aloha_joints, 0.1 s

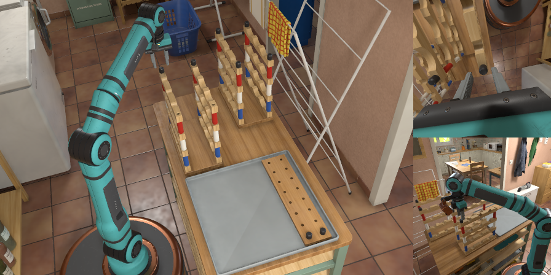R joints -67 -2 72 0 109 -41, 267 494 1233, 0 0 -100, -95 -32 0, 42. Base. Camera 610 -987 2300, -9 70 -71, 100 4 -8
[-1.176, -0.026, 1.261, 0.000, 1.903, -0.720, 0.38, 0.000, 0.000, 0.000]

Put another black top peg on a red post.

[-1.113, -0.034, 1.227, 0.000, 1.944, -0.783, 0.38, 0.000, 0.000, 0.000]
